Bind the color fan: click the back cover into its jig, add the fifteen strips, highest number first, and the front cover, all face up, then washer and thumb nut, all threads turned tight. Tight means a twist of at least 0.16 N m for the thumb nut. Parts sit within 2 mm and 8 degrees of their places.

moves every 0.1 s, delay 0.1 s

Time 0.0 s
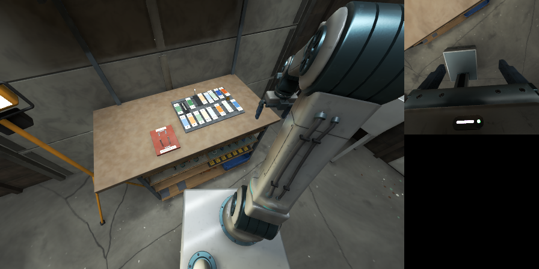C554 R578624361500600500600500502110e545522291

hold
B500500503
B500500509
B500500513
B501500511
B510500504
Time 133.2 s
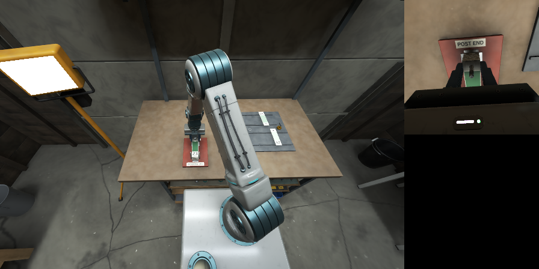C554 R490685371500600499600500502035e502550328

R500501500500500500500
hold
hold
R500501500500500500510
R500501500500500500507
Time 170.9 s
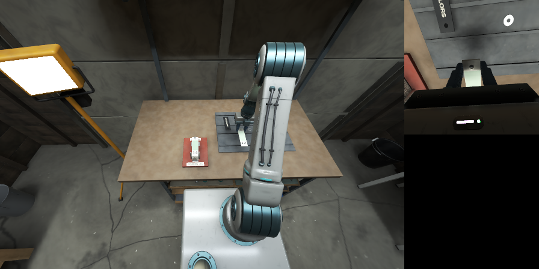C554 R553675380497600495600503501035e542545331

R442492486
R442492486499500501500
R442492486499500502500
R442494486
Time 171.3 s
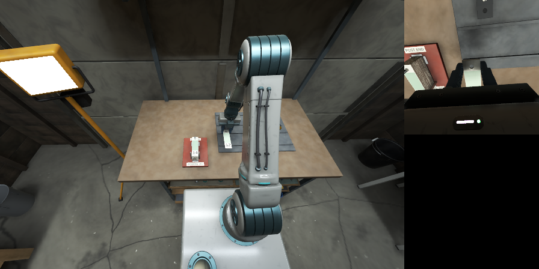C554 R533672375496600494600504501035e533542328

R442497487498500501500
R441501486498500501500e468500494
R441504487e468503495
R447505487499500501500e472504495
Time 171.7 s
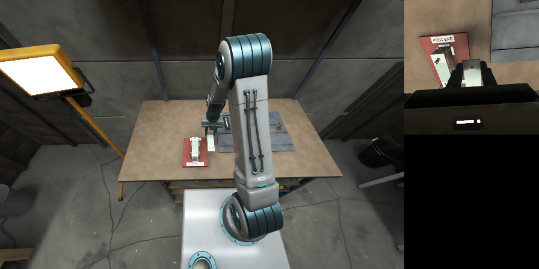C554 R509671370495600492600505501035e521540324

R455504489e477504497
R466503492e483503498
R477502495500499501500e489502498
R488501497
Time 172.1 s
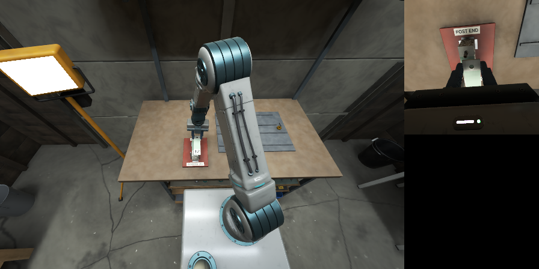C554 R492673366494599492600506501035e510542323

R496500499
R499500500
hold
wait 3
R501500507
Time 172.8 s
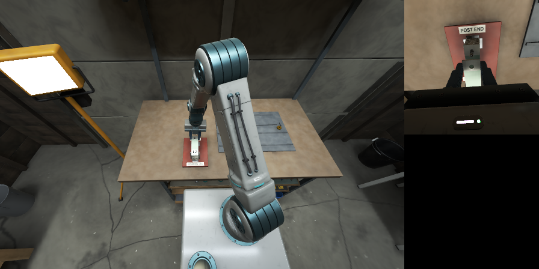C554 R490673366494599492600507502035e510542323

R500501512
R500503513500501500500
R500504508
R500504503
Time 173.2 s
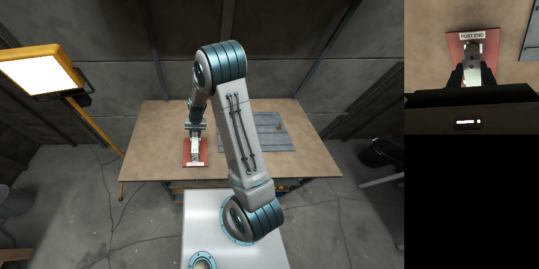C554 R490674370494599492600507501035e509544324

R500506501
R500510500
R501513500
R501512501
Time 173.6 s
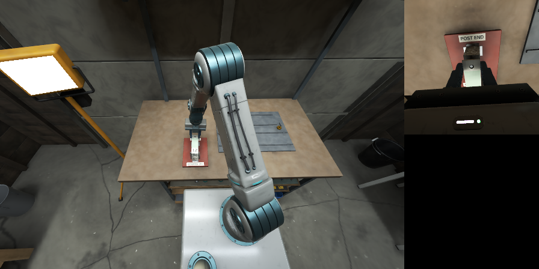C554 R490678370494599492600506501035e509546327

R500510500501500499500
R500508500504500496500
R500505499507500493500
R500502499506500495500
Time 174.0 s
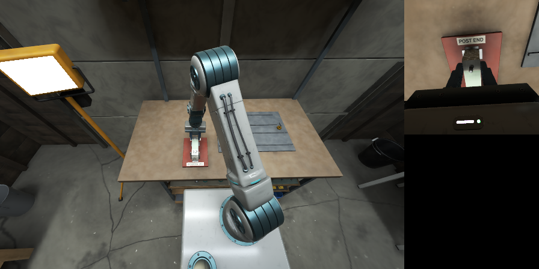C554 R490681371498600497600502501035e504548326

hold
hold
R500501500500500500510
R500501500
